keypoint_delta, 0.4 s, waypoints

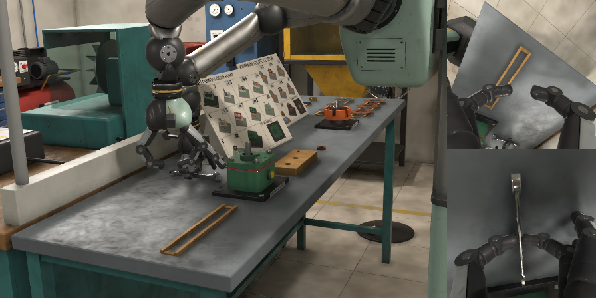R -106 501 1635, 3 99 11, 44 -11 89, 2, tips 0 -13 129, 23 77 145, 0 7 131, -23 87 141. L -118 331 1140, -1 100 0, -100 -1 -6, 24, tips 0 22 129, 23 -102 129, 0 -20 130, -23 -101 131. Base. Camera 511, -1 25 97, 100 4 0

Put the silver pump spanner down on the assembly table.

R503500507493501486508497516t500491499i500514493m500510499r500509494 L500500500496500500505500500t500500500i500501501m500500500r500497497 B500500500
